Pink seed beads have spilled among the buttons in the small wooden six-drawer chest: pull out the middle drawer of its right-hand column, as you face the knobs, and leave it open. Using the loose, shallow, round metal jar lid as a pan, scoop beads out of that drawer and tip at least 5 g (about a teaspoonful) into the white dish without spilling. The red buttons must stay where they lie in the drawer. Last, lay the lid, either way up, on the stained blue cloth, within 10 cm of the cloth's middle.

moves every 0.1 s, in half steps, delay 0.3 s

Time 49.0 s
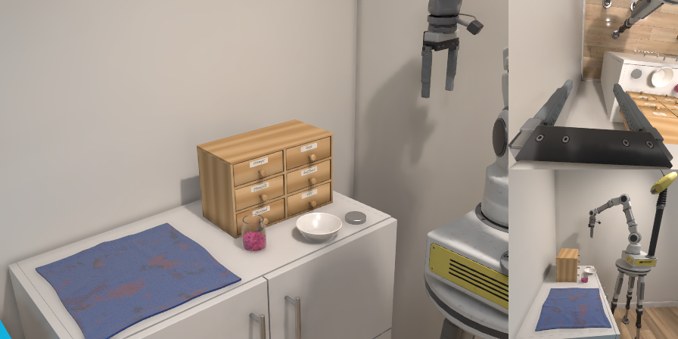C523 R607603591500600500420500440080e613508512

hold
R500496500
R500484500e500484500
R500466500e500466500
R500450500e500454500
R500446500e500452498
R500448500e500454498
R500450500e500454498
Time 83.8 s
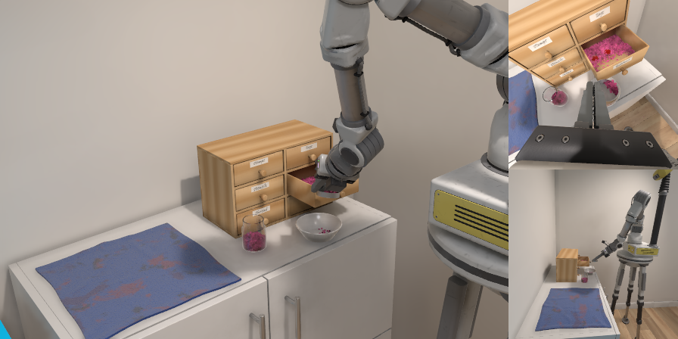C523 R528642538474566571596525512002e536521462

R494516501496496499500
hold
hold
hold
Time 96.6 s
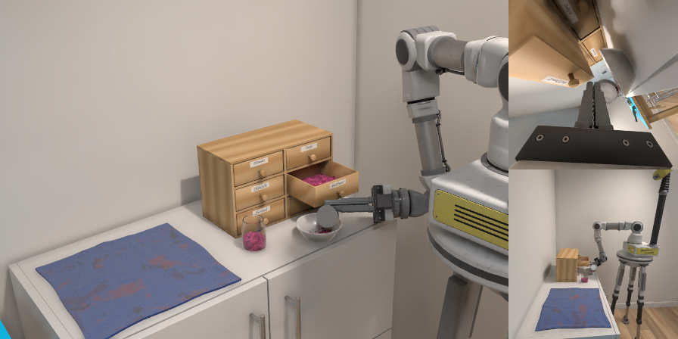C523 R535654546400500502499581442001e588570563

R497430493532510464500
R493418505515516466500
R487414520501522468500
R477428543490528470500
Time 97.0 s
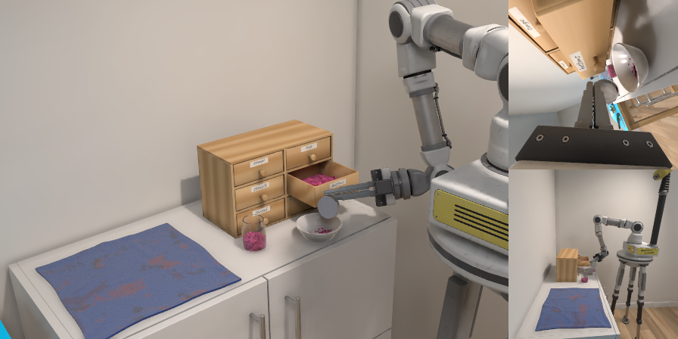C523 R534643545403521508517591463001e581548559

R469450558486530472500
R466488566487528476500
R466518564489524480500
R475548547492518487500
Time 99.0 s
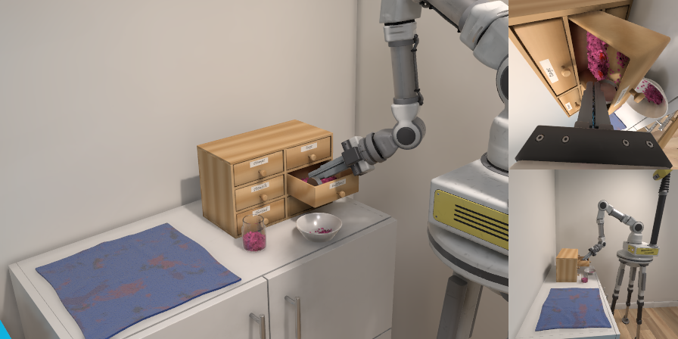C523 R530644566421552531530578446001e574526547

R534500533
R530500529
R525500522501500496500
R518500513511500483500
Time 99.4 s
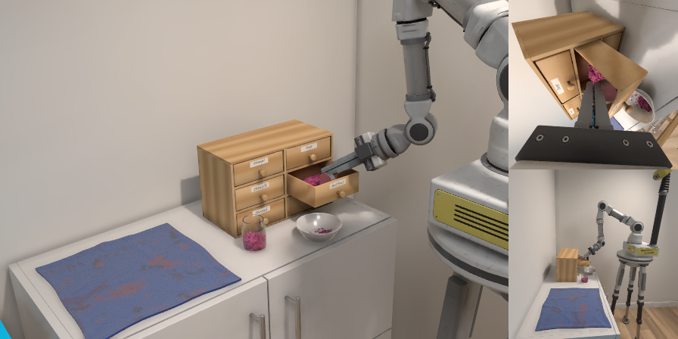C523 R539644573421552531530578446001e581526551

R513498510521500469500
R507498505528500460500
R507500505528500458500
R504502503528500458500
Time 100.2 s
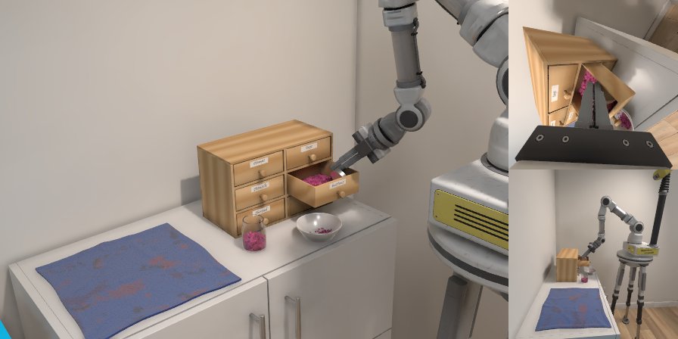C523 R543644577444568547560572466001e567517536

R491496493531502456500
R491490495529500456500
R489484494529500456500
R487476490530502460500
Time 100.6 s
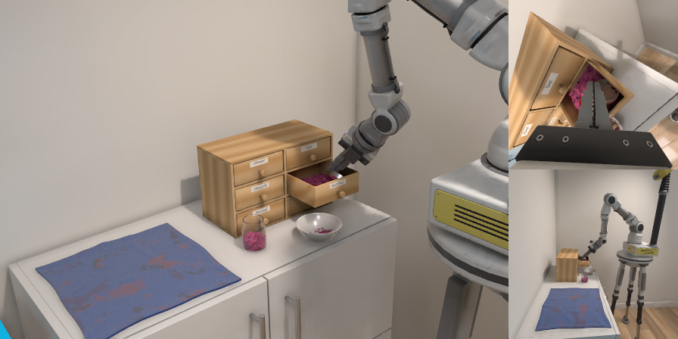C523 R542644576465570562579558480001e549517518

R482472483528502462500
R483464479523502469500
R484462473518500476500
R484474455508496485500
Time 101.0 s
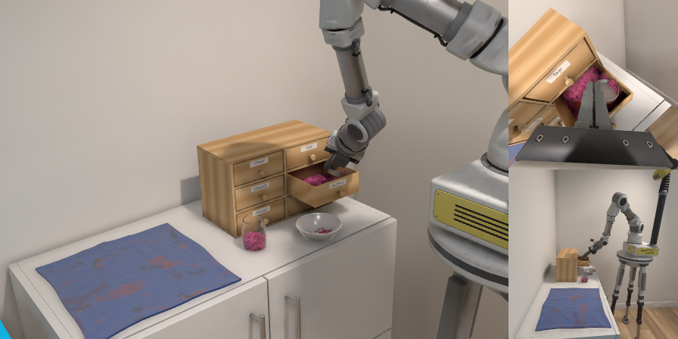C523 R539640573484564575592536489001e535522492

R483488437501490494500
R485498425496488499500
R487502423496488501500
R483506423494488501500
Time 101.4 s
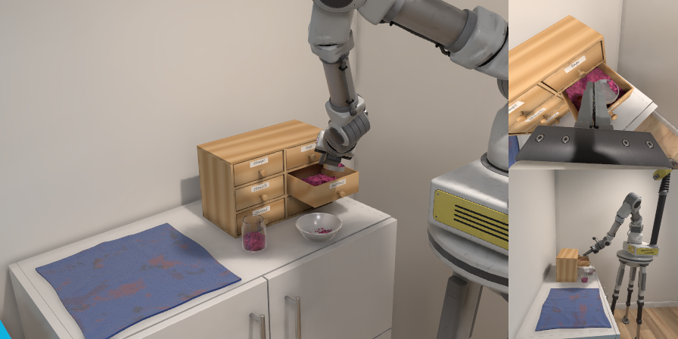C523 R536635565488561579596526494001e534523472

R481510424494486501500
R480516428494486501500
R477524434494486501500
R476534446494488501500e496512487
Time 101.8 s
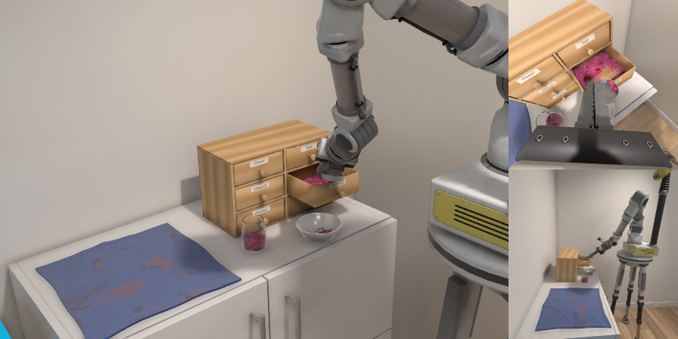C523 R533636550481563575596527501001e536520463

R474544460494486501500
R475554480494486501500
R476556496494486499500
R485540504
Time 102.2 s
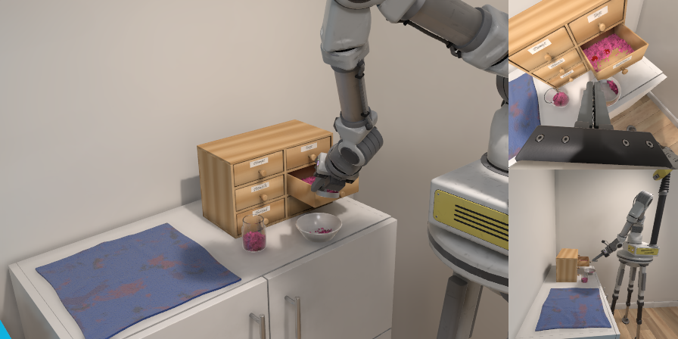C523 R528642538474566570596528509001e536522459

R493516503498496500500
hold
hold
hold
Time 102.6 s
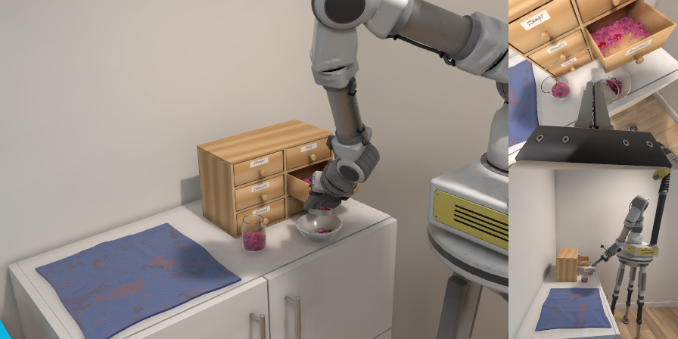C523 R525650538470568567595528514001e532528463

hold
hold
R499512504478500509500
R499524508459500520500
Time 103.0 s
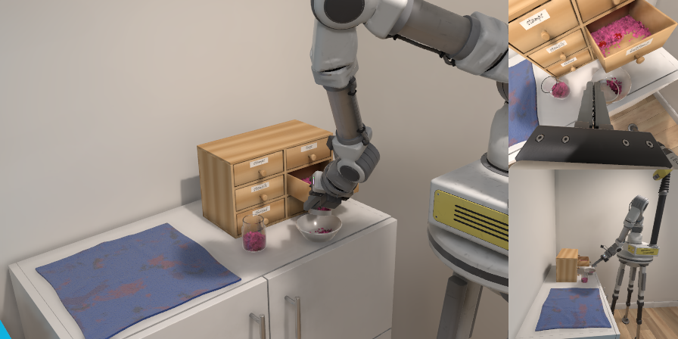C523 R525650538470568567595528515001e532528463

R500526514447498529500
R499524508449494531500
R501518506451488533500
R505514509454486538500
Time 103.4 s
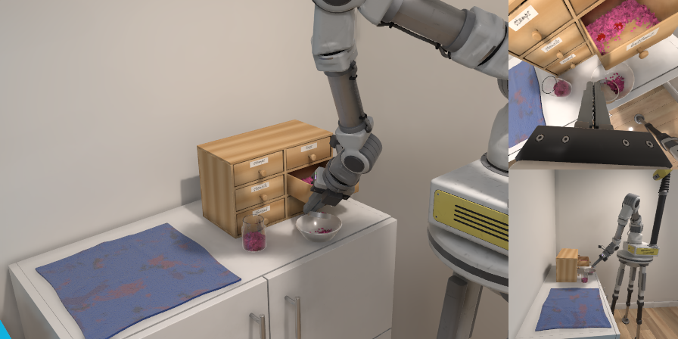C523 R525653540462577551591540507001e534523486

R507506507457486542500
R509502505459486544500
R511498506463488547500
R513496508464490549500
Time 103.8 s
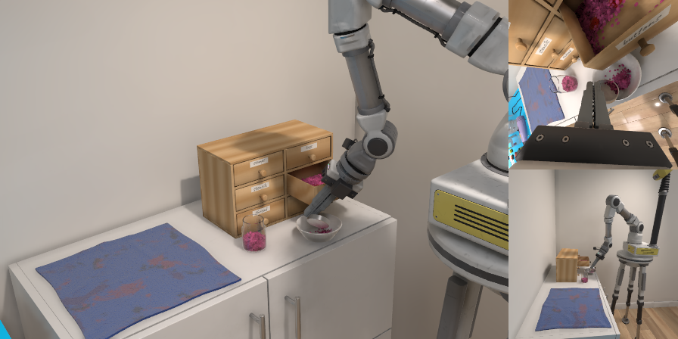C523 R525656541443578527581559500001e542522513

R515494508466494552500
R517492509468500554500
R519490509468504552500
R519490509468506552500
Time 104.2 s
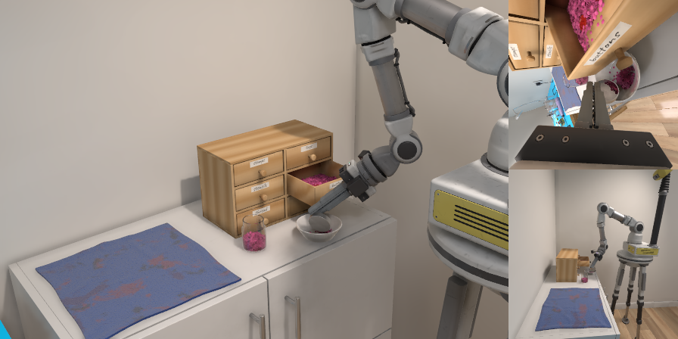C523 R528656543417556503555582486001e561537544

R521490511465508547500
R521494511461512545500
R520496513458512540500
R519500511460512537500
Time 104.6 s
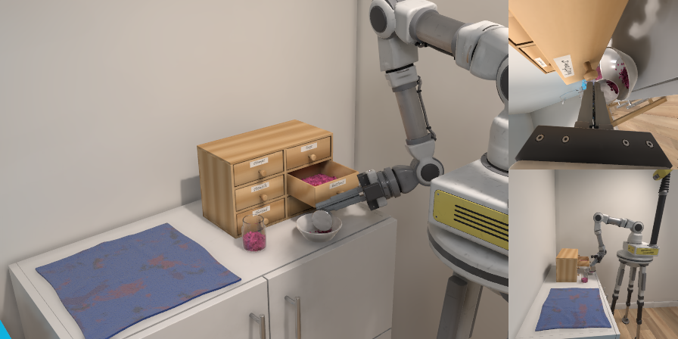C523 R531654544404529497528590468001e572551556

R511500508474508523500e556552516
Re531518509
R502500502498500502500
hold
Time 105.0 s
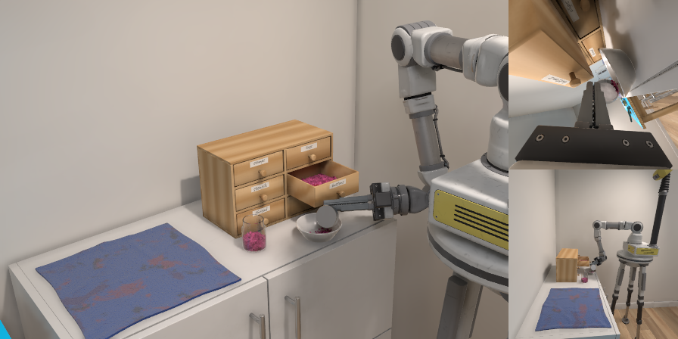C523 R535654546400501501500581441001e588570563

hold
hold
hold
hold
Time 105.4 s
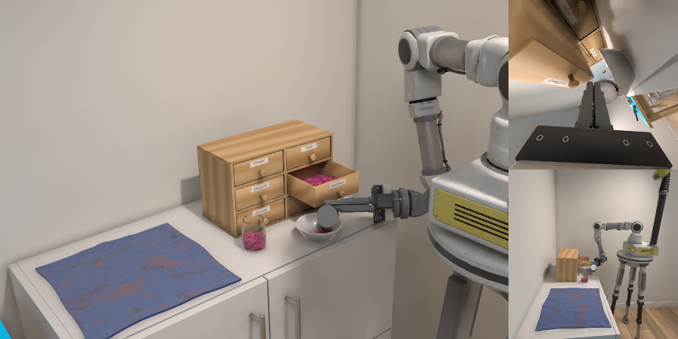C523 R535654547400500501499580440001e589570564

R497480493520500485500
R492462487541500470500
R477454476551500459500
R460464470547498454500
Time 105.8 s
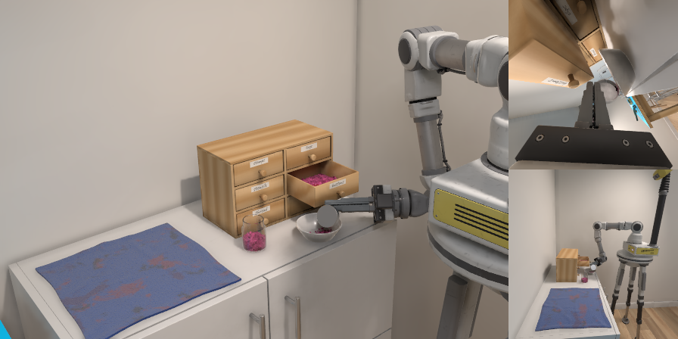C523 R535653546400503502502583444001e588568564

R431470458542496450500
R408478450538494445500e389358391
R391484442534492444500e384364357
R382488438534492444500e392372330
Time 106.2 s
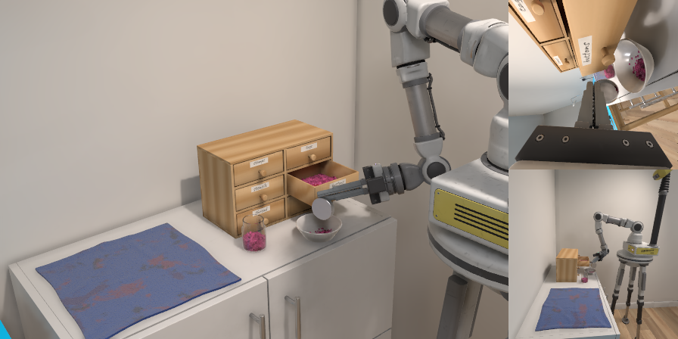C523 R529646542404528506525592470001e579549559

R376490437536492447500e410392317
R374494439538490449500e426420315
R371500445541488454500e430456316
R370510452543488458500
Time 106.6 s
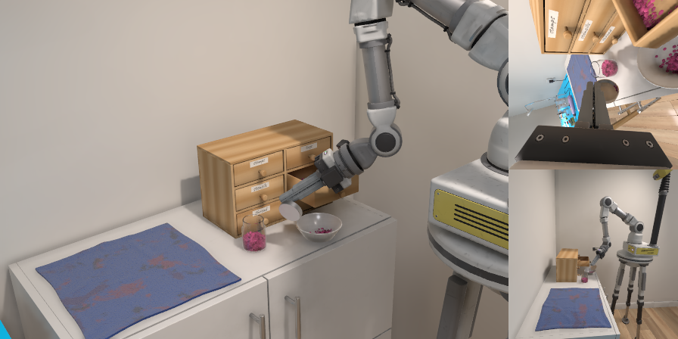C523 R505642529423562513562578497001e553517524

R370524465546488464500
R366532474549488469500
R367538482552488475500
R367538486553488482500
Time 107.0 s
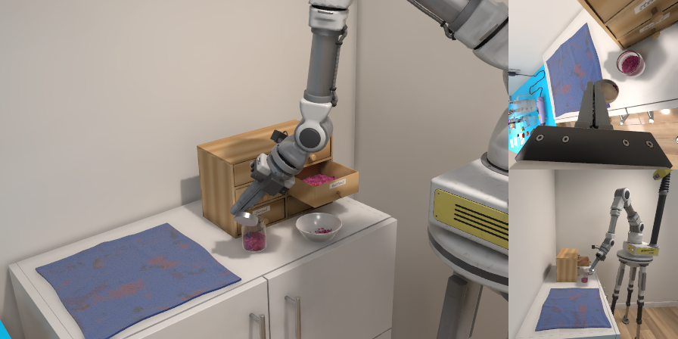C523 R479644519441576527581554523001e540514488

R380536490550490489500
R392530494547494495500
R402530496545494497500
R404536492545494499500e530732434
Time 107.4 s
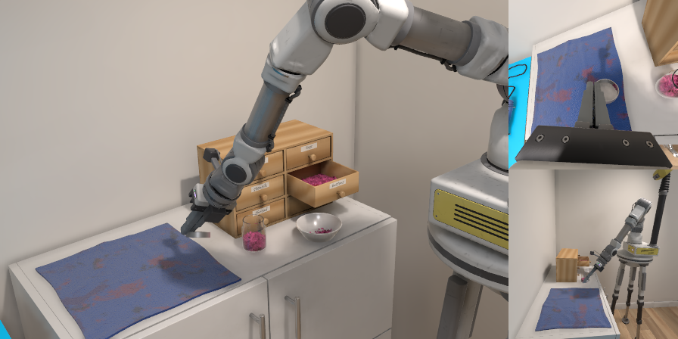C523 R454652515449572547584531544001e530541449

R416544496540496500500e529706492
R439550499532498501500e520664527
R464552501520498501500e515612539
R485548504e509572532
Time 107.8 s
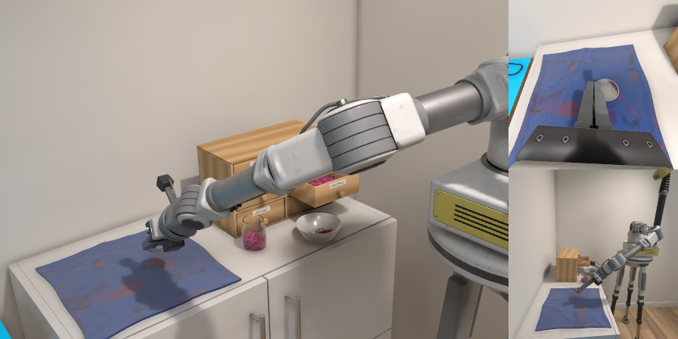C523 R437657513449560562584517552001e533573434

R495538505504498501500
R499520504
hold
hold
